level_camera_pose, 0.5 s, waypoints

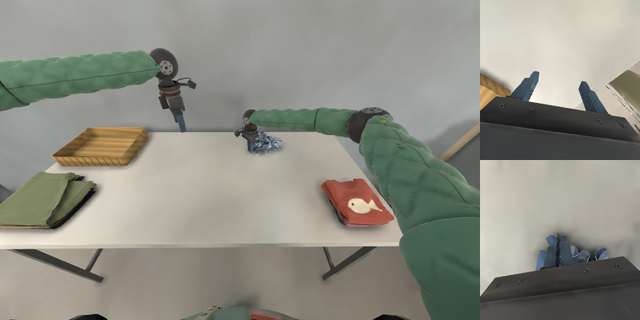R 65 617 770, 2 100 -3, -59 3 80, 5. L -240 329 571, 0 100 0, 50 0 -87, 79. Base. Head 0 42. Camera 1431, 0 68 74, 100 0 0
R516654443502600497441503580005 L440582393500600500550500413079 B500500500 E500500

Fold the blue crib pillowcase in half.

R517649442500600496442503581000 L440582393504600502549500413082
